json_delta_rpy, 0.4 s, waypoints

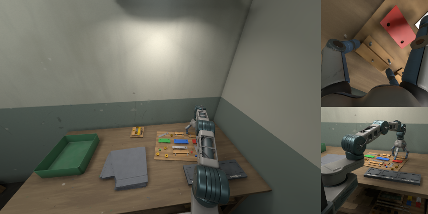R 723 -251 36, 0 0 -100, 16 99 0, 103, tips 0 -61 157, 124 0 138, 0 61 157, -124 0 138. Base. Camera 29 152 772, 85 -10 -52, -12 -99 0

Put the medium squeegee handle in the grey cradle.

{"arm": {"position": {"x": 0.0, "y": -0.2, "z": 0.1}, "grip": 0.56, "thumb": {"thumb_x": 0.0, "thumb_y": 6.7, "thumb_z": 0.1}, "index": {"index_x": -2.5, "index_y": 0.0, "index_z": 2.5}, "middle": {"middle_x": 0.0, "middle_y": -8.9, "middle_z": 0.1}, "ring": {"ring_x": 2.5, "ring_y": 0.0, "ring_z": 2.5}}}
